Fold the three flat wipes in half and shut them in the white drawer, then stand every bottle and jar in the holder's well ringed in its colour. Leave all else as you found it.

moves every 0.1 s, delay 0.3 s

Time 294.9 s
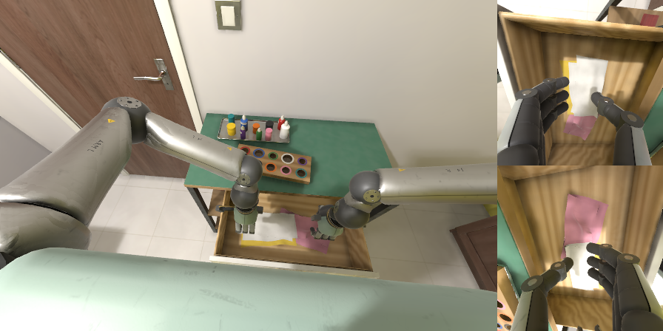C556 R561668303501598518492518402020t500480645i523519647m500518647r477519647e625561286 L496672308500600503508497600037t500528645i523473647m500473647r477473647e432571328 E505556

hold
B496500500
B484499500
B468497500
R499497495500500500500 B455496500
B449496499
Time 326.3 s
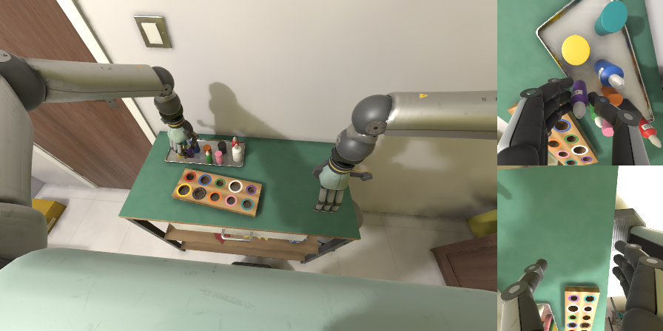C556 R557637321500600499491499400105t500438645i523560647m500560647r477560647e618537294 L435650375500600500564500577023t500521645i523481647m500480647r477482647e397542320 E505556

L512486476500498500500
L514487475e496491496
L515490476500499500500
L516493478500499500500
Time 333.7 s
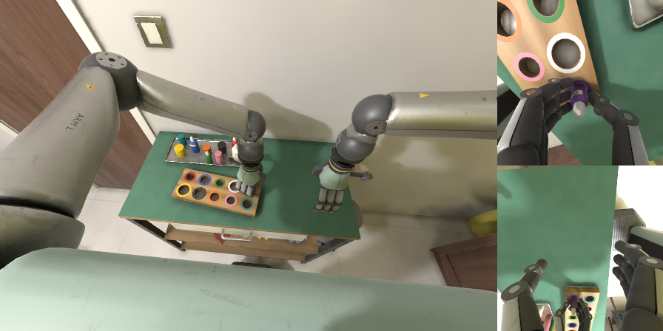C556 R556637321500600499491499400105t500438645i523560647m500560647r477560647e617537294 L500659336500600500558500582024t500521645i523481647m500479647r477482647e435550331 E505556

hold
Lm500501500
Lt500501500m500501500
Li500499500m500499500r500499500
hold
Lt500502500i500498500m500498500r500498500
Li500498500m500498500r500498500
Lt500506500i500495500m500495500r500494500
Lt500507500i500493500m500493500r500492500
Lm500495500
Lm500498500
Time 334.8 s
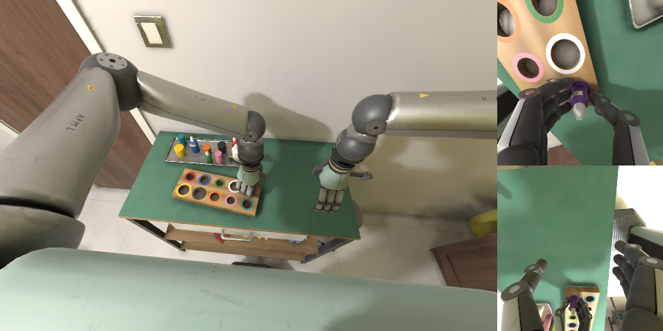C556 R556637321500600499491499400105t500438645i523560647m500560647r477560647e617537294 L500660336500600500558500582029t500523645i523479647m500476647r477479647e435550331 E505556

hold
hold
hold
hold
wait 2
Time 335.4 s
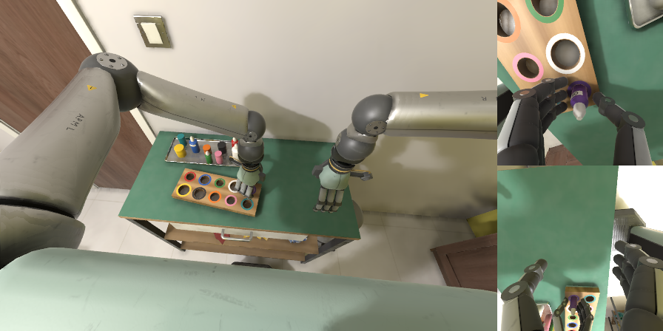C556 R556637321500600499491499400105t500438645i523560647m500560647r477560647e617537294 L500660336500600500558500582040t500529646i523473647m500472647r477472647e435550331 E505556

L499492499
L499485499
L499479499
L499477499
L499477499
L499478500t500501500i500499500r500499500
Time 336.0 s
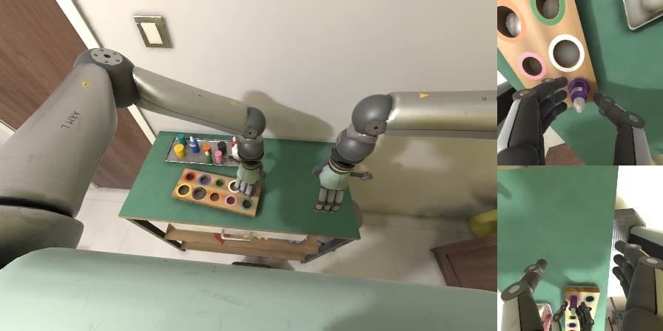C556 R556637321500600499491499400105t500438645i523560647m500560647r477560647e617537294 L499655336500600500558500582040t500529646i523473647m500472647r477472647e434547331 E505556

L497480506500499500500m500499500
L493480515500498500500
L489482524500497500500t500502500i500498500m500498500r500498500
L486483532500496500500t500501500i500499500m500499500r500499500
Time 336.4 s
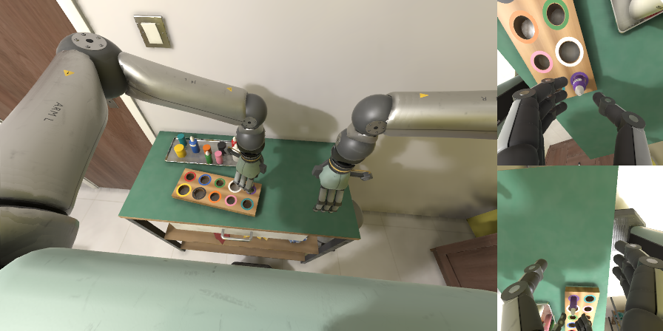C556 R556637321500600499491499400105t500438645i523560647m500560647r477560647e617537294 L499645337500600501557499582040t500530646i523472647m500472647r477472647e432541330 E505556

L485487535500496500500t500503500i500497500m500497500r500497500
L486491535500496500500t500501500i500499500m500500499r500499500
L486496534500496500500t500503500i500497500m500497500r500497500
L486500532500497500500t500501500i500499500m500499500r500499500
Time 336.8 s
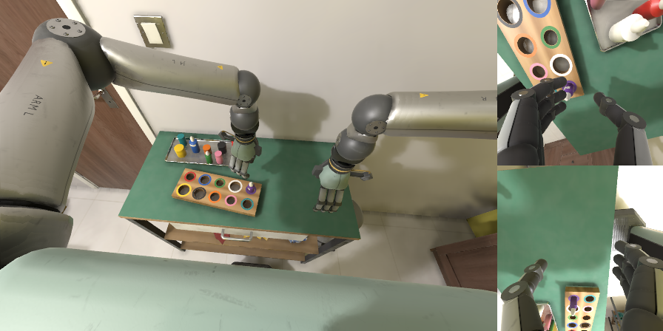C556 R556637321500600499491499400105t500438645i523560647m500560647r477560647e617537294 L494638350500600500553500585043t500531646i523471647m500470647r477470647e428538330 E505556

L487502531501497500500t500503499i500497500m500497500r500497500
L487503531501496500500t500501500i500499500m500499500r500499500e508501501
L487504530501496500500t500503500i500497500m500497500r500497500
L489503527501497500500t500501500i500499500m500499500r500499500
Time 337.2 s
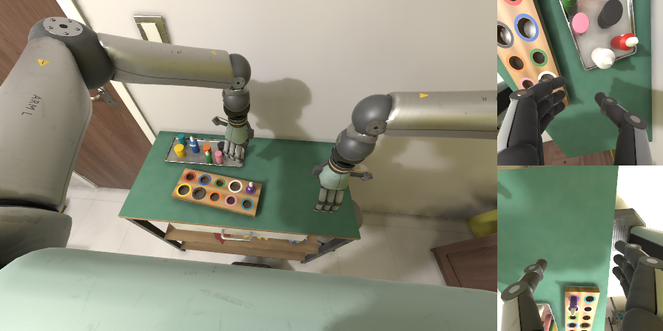C556 R556637321500600499491499400105t500438645i523560647m500560647r477560647e617537294 L488638365500600500548500588047t500533645i523469647m500468647r477468647e428538329 E505556

L490503522500497500500t500503500i500497500m500497500r500497500
L492502516
L496501508
hold
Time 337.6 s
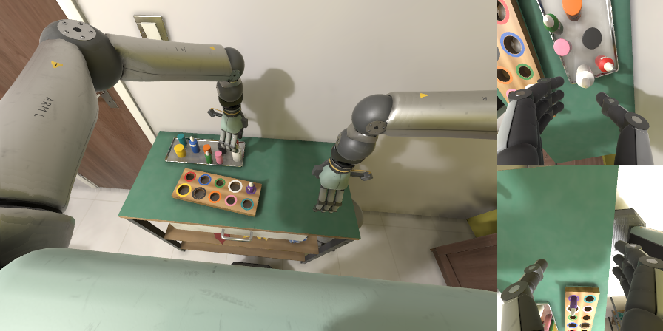C556 R556637321500600499491499400105t500438645i523560647m500560647r477560647e617537294 L484639377500600500543500590051t500535645i523467647m500466647r477466647e432539330 E505556

hold
hold
hold
L500506497
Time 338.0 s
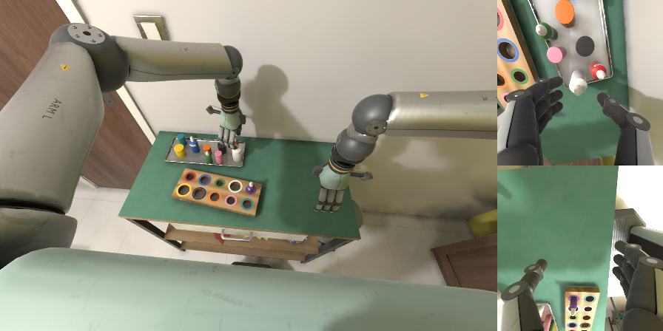C556 R556637320500600499491499400105t500438645i523560647m500560647r477560647e617537294 L483640379500600500543500590054t500536645i523465647m500465647r477465647e433540330 E505556

L502513496
L503517495
L503517496
L501516497
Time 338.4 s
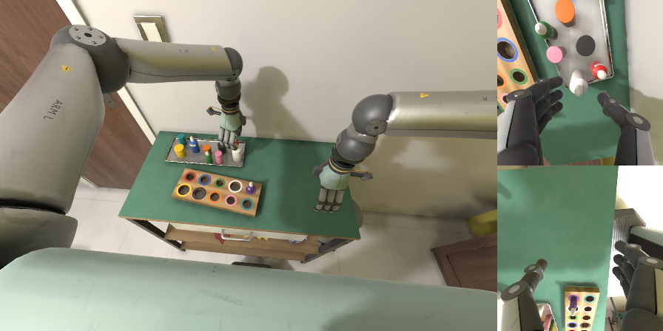C556 R556637321500600499491499400105t500438645i523560647m500560647r477560647e617537294 L483643379500600500543500590054t500536645i523465647m500465647r477465647e433541330 E505556

L499515498
L499514499
L499513499
L499510499
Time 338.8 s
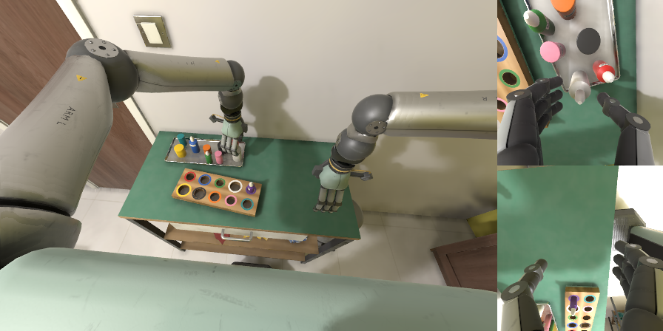C556 R556637321500600499491499400105t500438645i523560647m500560647r477560647e617537294 L484650378500600500543500590054t500536645i523465647m500465647r477465647e434546331 E505556

L499508498500499500500
hold
hold
L499499499
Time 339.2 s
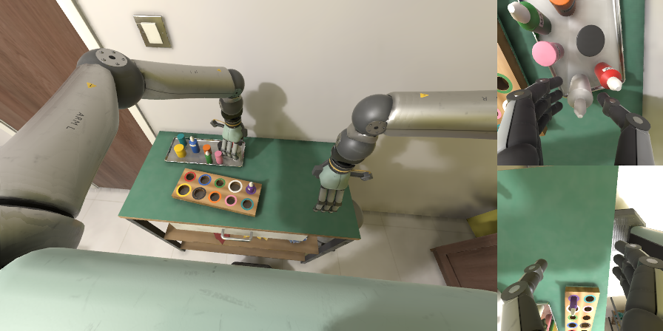C556 R556637320500600499491499400105t500438645i523560647m500560647r477560647e617537294 L484655378500600500543500590054t500536645i523465647m500465647r477465647e435549331 E505556

hold
Lt500498500i500502500m500502500r500502500
Lt500495500i500505500m500505500r500505500
hold
Lt500495500i500505500m500505500r500505500
Lt500495500i500505500m500505500r500505500
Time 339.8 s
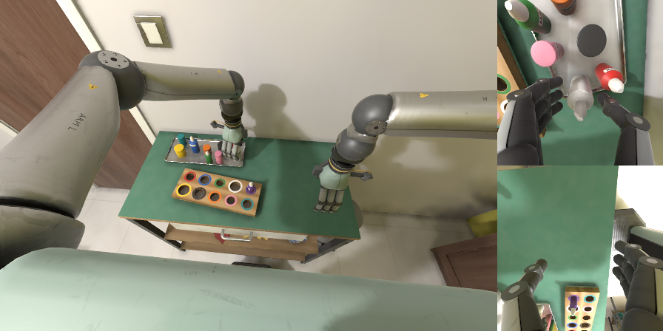C556 R556637321500600499491499400105t500438645i523560647m500560647r477560647e617537294 L484656378500600500542500591051t500535645i523466647m500466647r477466647e435550331 E505556

Lt500496499i500502500m500502500r500502500
Lt500498500i500501500m500501500r500501500
Lt500498500i500501500m500501500r500501500
Lt500495499i500503499m500503499r500503499
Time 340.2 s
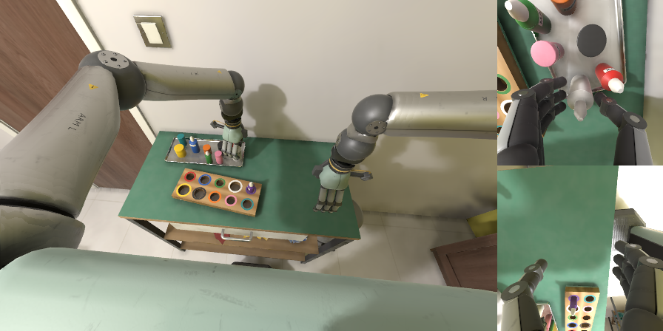C556 R556637321500600499491499400105t500438645i523560647m500560647r477560647e617537294 L484656378500600500542500591040t500529645i523472647m500472647r477472647e435550331 E505556

Lt500493498i500504499m500504499r500504499
Lt500499500i500501500m500501500r500501500
Lt500501500m500501500
hold
Lt500501500m500502500
hold
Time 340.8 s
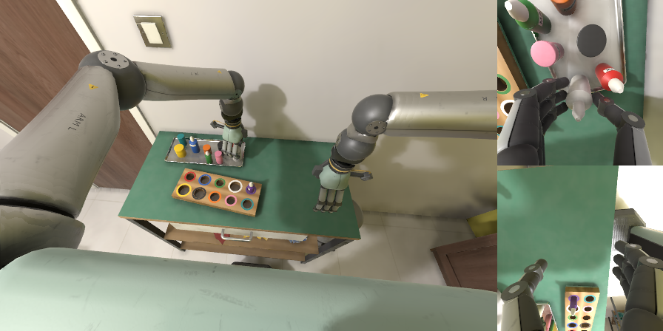C556 R556637321500600499491499400105t500438645i523560647m500560647r477560647e617537294 L484656378500600500542500591038t500527645i523474646m500472647r477474646e435550331 E505556

Lm500502500
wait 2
L500494499
L500488499
L499484499
L498483499
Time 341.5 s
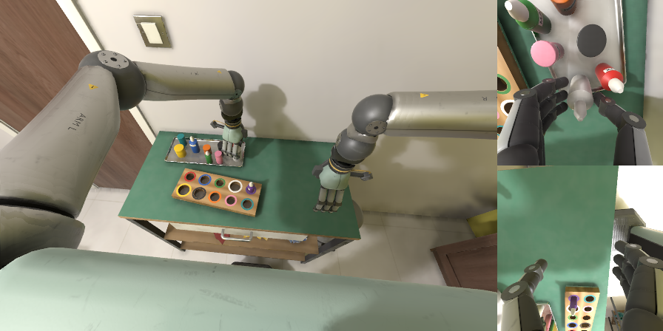C556 R556637321500600499491499400105t500438645i523560647m500560647r477560647e617537294 L484656378500600500542500591038t500529645i523474646m500473647r477473647e435550331 E505556

L499484499
L500485497m500499500
L499487492
L499489486
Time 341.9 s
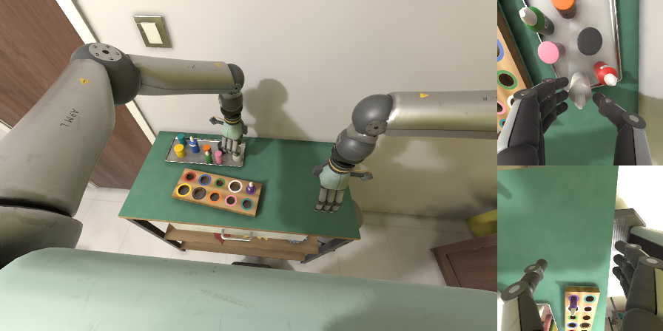C556 R556637321500600499491499400105t500438645i523560647m500560647r477560647e617537294 L484650378500600500542500591037t500529645i523474646m500474647r477473647e434546331 E505556

L499490477
L499491469
L499493466
L498496467
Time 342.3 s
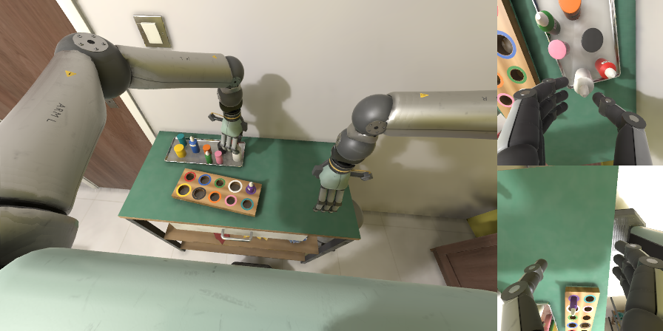C556 R556637320500600499491499400105t500438645i523560647m500560647r477560647e617537294 L484644374500600500542500591038t500529645i523474646m500473647r477473647e429542330 E505556

L499498468e490497498
L499500469e491497498
L499501469
L499502468
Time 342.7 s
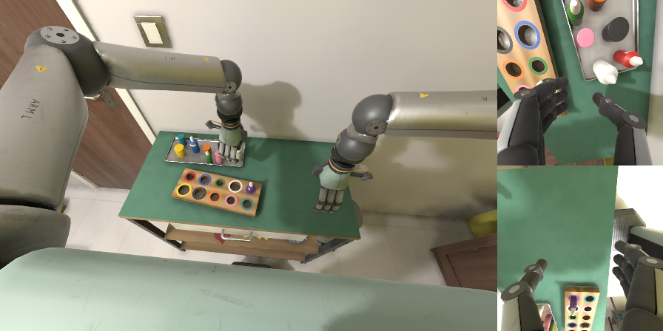C556 R556637321500600499491499400105t500438645i523560647m500560647r477560647e618537294 L484642360500600500542500591038t500529645i523474646m500473647r477473647e422540329 E505556

L499502469
L499503473
L499503480
L499504487
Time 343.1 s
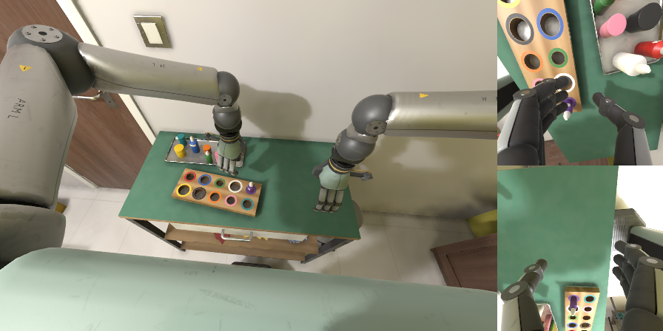C556 R556637321500600499491499400105t500438645i523560647m500560647r477560647e617537294 L484643347500600500542500591038t500529645i523474646m500473647r477473647e418540328 E505556

L499506493
L499508497
L500508499
L500507499
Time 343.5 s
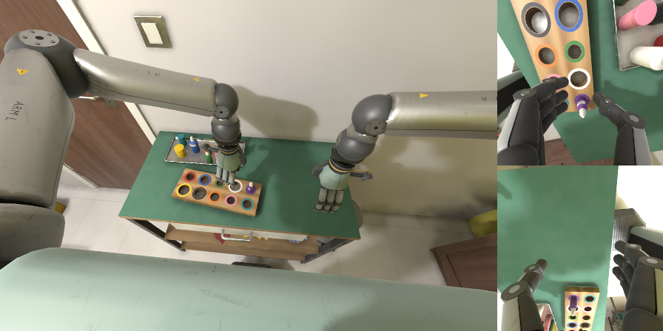C556 R556637321500600499491499400105t500438645i523560647m500560647r477560647e617537294 L483645340500600500542500591038t500529645i523474646m500473647r477473647e417542328 E505556

L499504499
hold
hold
hold
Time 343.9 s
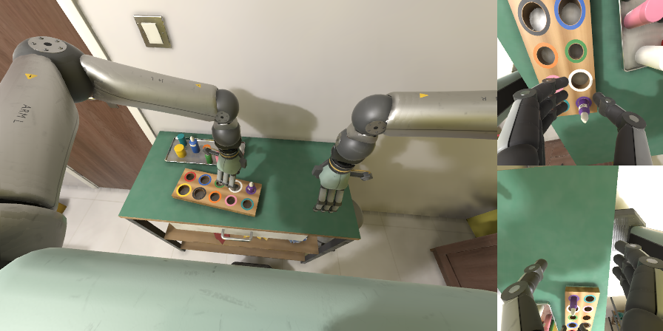C556 R556637321500600499491499400105t500438645i523560647m500560647r477560647e617537294 L483648339500600500542500591038t500529645i523474646m500473647r477473647e417544328 E505556

hold
L500495505t500501500i500498500m500499500r500499500
L500491512m500498500r500498500
L500489516t500502500i500497500m500497500r500497500
L500488518m500498500r500498500
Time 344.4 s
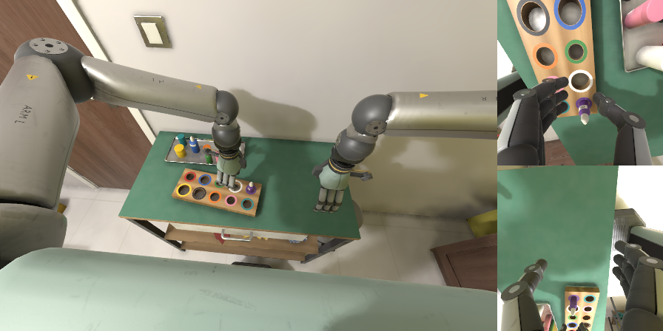C556 R556637321500600499491499400105t500438645i523560647m500560647r477560647e617537294 L483648340500600500542500591038t500529645i523474646m500473647r477473647e417544328 E505556

L501489520t500503500i500497500m500497500r500497500
L500491522t500502500i500498500m500499500r500499500
L500494526t500504500i500497500m500497500r500497500e511496502
L499496531t500502500i500499500m500499500r500499500e512495502
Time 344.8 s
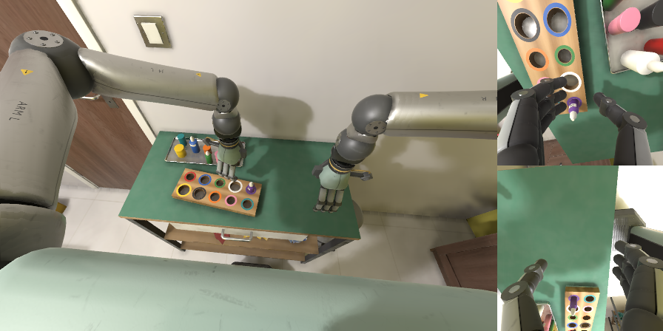C556 R556637321500600499491499400105t500438645i523560647m500560647r477560647e617537294 L484643349500600500542500591042t500531645i523471647m500470647r477471647e419541328 E505556

L499497534t500504500i500497500m500497500r500496500
L499498534t500502500i500498500m500498500r500498500
L499498532t500504500i500496500m500496500r500496500
L499499527
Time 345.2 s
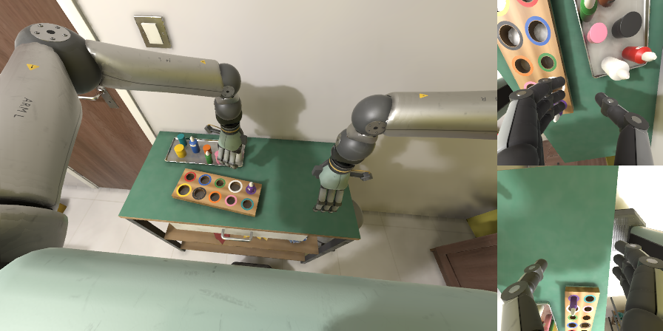C556 R556637321500600499491499400105t500438645i523560647m500560647r477560647e617537294 L484641362500600500542500591047t500533645i523468646m500468647r477469647e423539329 E505556

L500502520501500500500
L500504515
L500505511
L500505508
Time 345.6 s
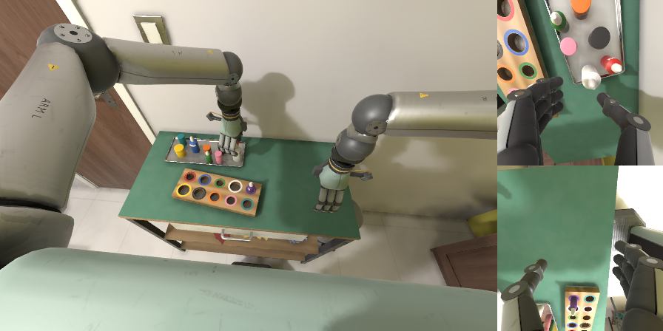C556 R556637321500600499491499400105t500438645i523560647m500560647r477560647e617537294 L484641374500600499542500591054t500536645i523465646m500465647r477465647e430540330 E505556

hold
L499501500
hold
hold
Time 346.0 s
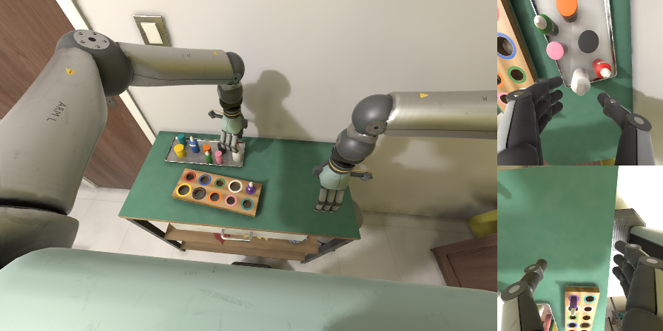C556 R556637320500600499491499400105t500438645i523560647m500560647r477560647e617537294 L484643378500600500542500591054t500537645i523465646m500465647r477465647e433542330 E505556

hold
L499507499
L499514500
L499517499
L499515499
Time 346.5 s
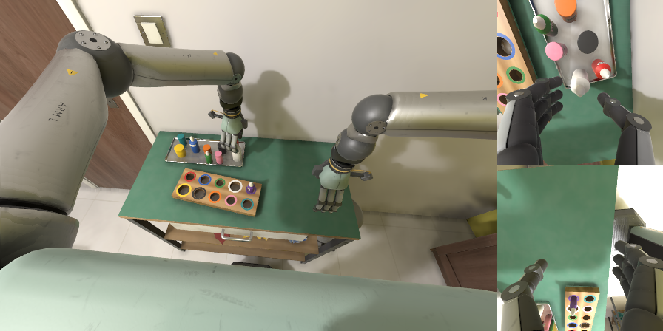C556 R556637321500600499491499400105t500438645i523560647m500560647r477560647e617537294 L484645378500600500542500591054t500537645i523465646m500465647r477465647e433543331 E505556

L499515498
L500513499
L499511499
L499508499
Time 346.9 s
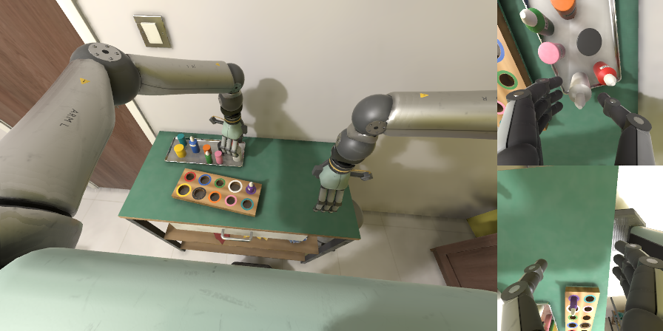C556 R556637321500600499491499400105t500438645i523560647m500560647r477560647e617537294 L484651378500600500542500591054t500537645i523465646m500465647r477465647e434547331 E505556

L499504499
hold
hold
Lt500498500i500502500m500502500r500502500
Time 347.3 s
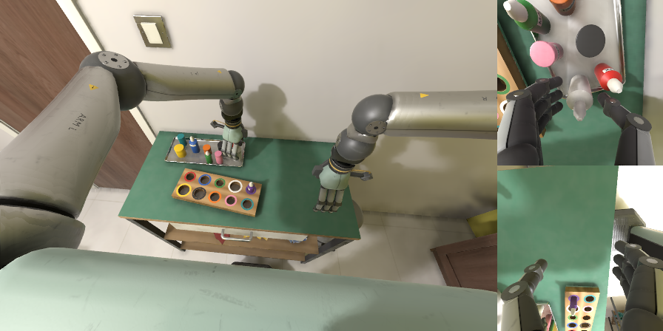C556 R556637320500600499491499400105t500438645i523560647m500560647r477560647e617537294 L484656378500600500542500591054t500537645i523465646m500465647r477465647e436550331 E505556

Lt500495500i500505500m500505500r500505500
Lt500492500i500508500m500509500r500509500
Lt500489500i500511500m500511500r500511500
Lt500497500i500501500m500502500r500501500
Lt500494499i500503499m500503499r500503499
Lt500491498i500504499m500505499r500504499
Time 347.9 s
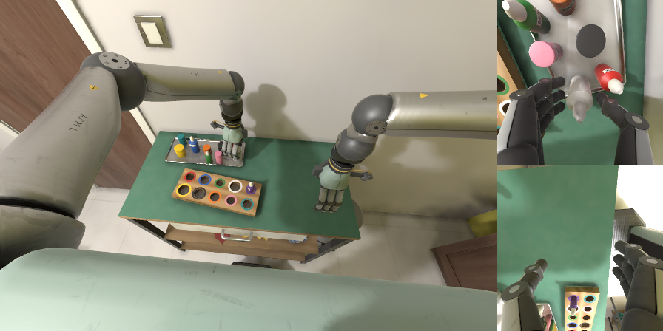C556 R556637321500600499491499400105t500438645i523560647m500560647r477560647e617537294 L484656378500600500542500591044t500532645i523470647m500471647r477471647e436550331 E505556

Lt500493498i500504499m500505499r500504499
Lt500495499
Li500502500m500506499r500502500
hold
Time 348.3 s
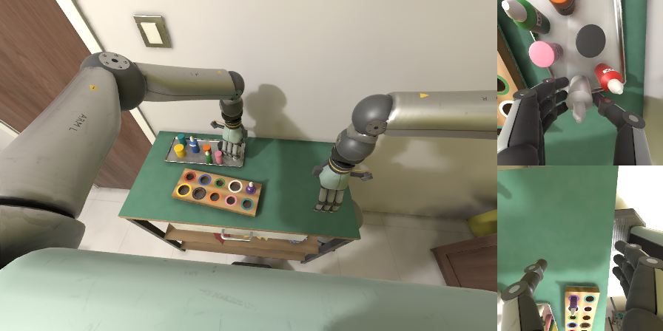C556 R556637321500600499491499400105t500438645i523560647m500560647r477560647e617537294 L484656378500600500542500591036t500526644i523475646m500473647r477476646e436550331 E505556

Lt500496499
Lt500495499m500507498
Li500501500r500501500
hold
Lt500494499m500507499
hold
L499498499i500501500m500508499r500501500
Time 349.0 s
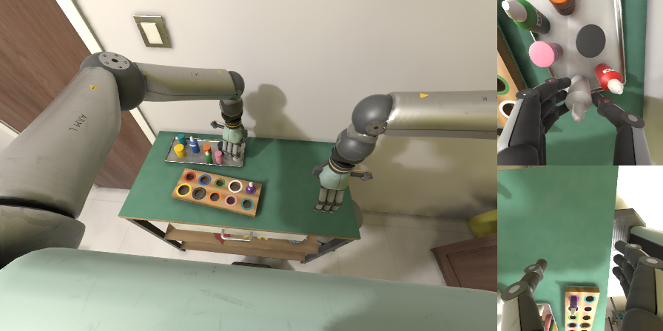C556 R556637321500600499491499400105t500438645i523560647m500560647r477560647e617537294 L484656378500600500542500591035t500526644i523478646m500473647r477478646e436550331 E505556

L499494499t500494499m500509498
L499489499i500501500m500510498r500501500
L499484499t500493499i500501500r500501500
L499482499t500493498i500501500
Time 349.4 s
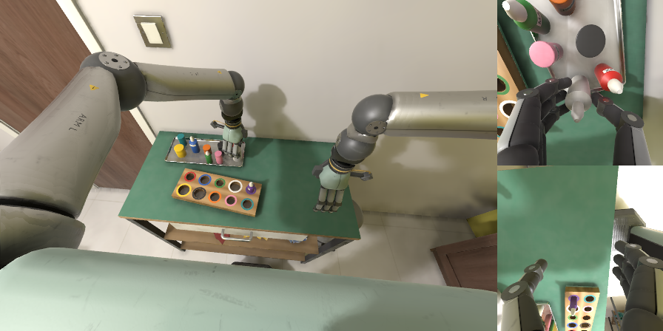C556 R556637321500600499491499400105t500438645i523560647m500560647r477560647e617537294 L484656378500600500542500591035t500525644i523479646m500472647r477479646e436550331 E505556

L500482499r500501500
L500484497t500494498m500508498
L499485492t500496499
L499487486i500499500
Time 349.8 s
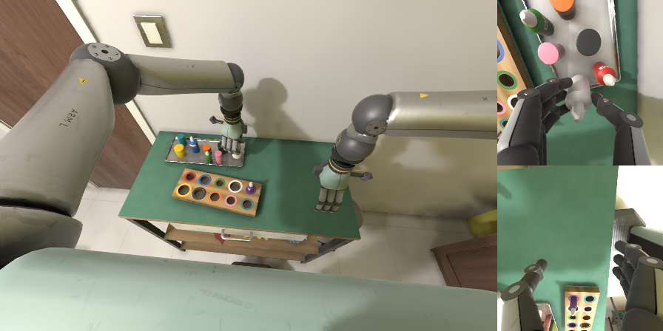C556 R556637320500600499491499400105t500438645i523560647m500560647r477560647e617537294 L484649378500600500542500591034t500525645i523480645m500473647r477480646e434546331 E505556

L498488477r500499500
L498489470t500496499
L498492467e484492497
L498494465m500509498
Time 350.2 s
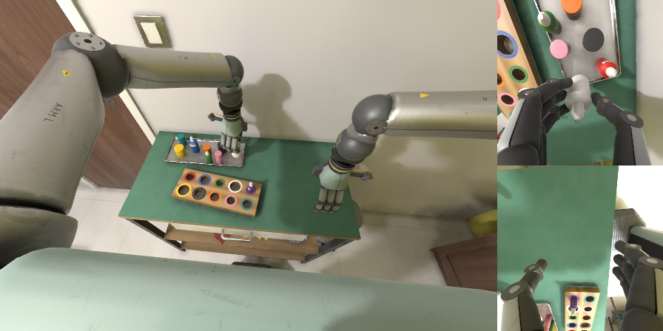C556 R556637320500600499491499400105t500438645i523560647m500560647r477560647e617537293 L484644374500600500542500591035t500525645i523480646m500473647r477480646e431543330 E505556

L499497463
L499500461t500495499r500501500
L498501460
L498502461499500500500i500501500
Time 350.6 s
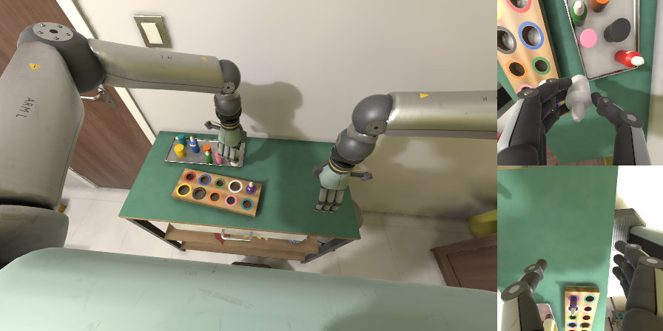C556 R556637321500600499491499400105t500438645i523560647m500560647r477560647e618537294 L483641358500600501542499591035t500525645i523479646m500473647r477479646e421539329 E505556

L499503468
L499503478
L499505489
L499508497t500496499i500499500m500507498
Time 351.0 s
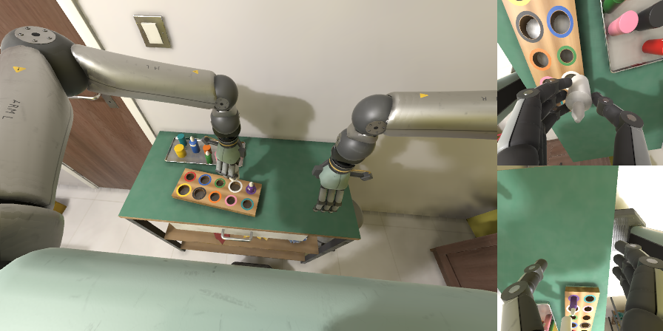C556 R557637321500600499491499400105t500438645i523560647m500560647r477560647e618537294 L483642343500600500542500591035t500526645i523480646m500473647r477480646e417540328 E505556

L499509500r500499500
L500508499
L500504499m500508498
hold
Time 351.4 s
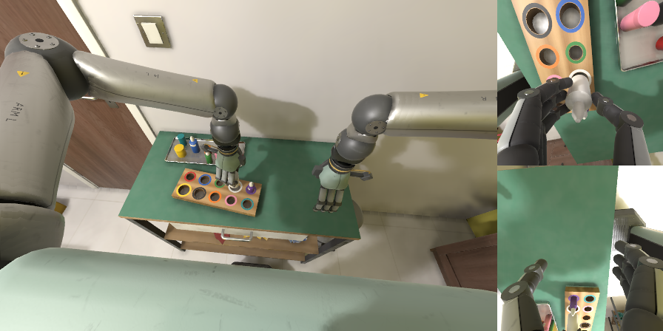C556 R556637321500600499491499400105t500438645i523560647m500560647r477560647e617537294 L483646340500600500542500591035t500526645i523479646m500473647r477480646e416543328 E505556

Lt500495499m500509498r500501500
Li500501500
hold
hold
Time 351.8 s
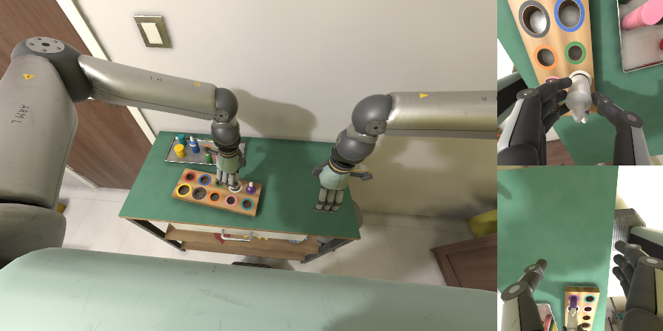C556 R556637321500600499491499400105t500438645i523560647m500560647r477560647e617537294 L483647340500600500542500591035t500526645i523479646m500473647r477480646e417543328 E505556

L500500499
L500501499i500499501m500507499
L500503499t500496499r500499500
L501503499
L501502499
L500502498t500497499m500507498
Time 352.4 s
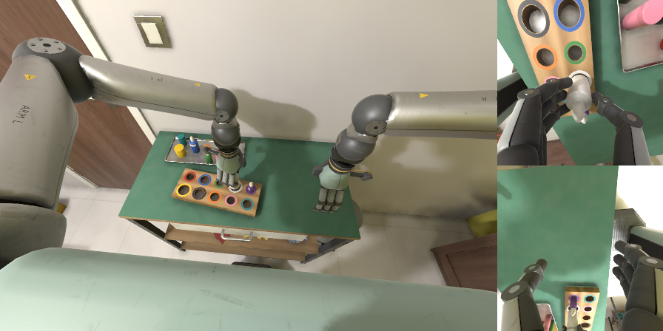C556 R556637321500600499491499400105t500438645i523560647m500560647r477560647e617537294 L483648340500600500542500591035t500526645i523479646m500473647r477480646e417544328 E505556

hold
hold
hold
Lt500495499
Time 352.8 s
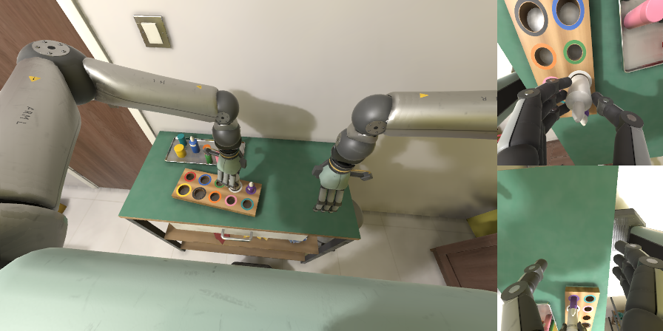C556 R556637321500600499491499400105t500438645i523560647m500560647r477560647e617537294 L483649340500600500542500591035t500526645i523479646m500473647r477479646e417545328 E505556

Lm500507498
Lt500494498r500501500
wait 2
L500501499
L500503499t500495499i500501499m500509498e501498501
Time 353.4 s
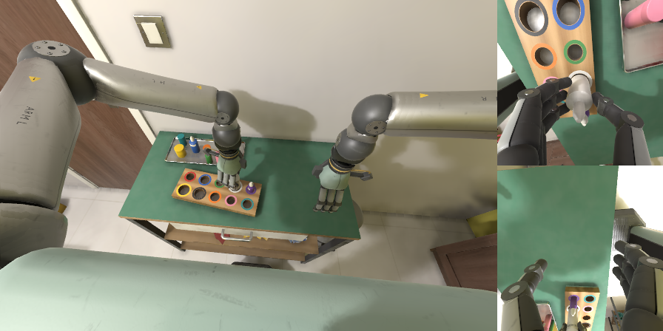C556 R556637321500600499491499400105t500438645i523560647m500560647r477560647e617537294 L483649340500600500542500591035t500526645i523479646m500473647r477479646e417545328 E505556

L499504499
L499505500
L500506499
L500506499
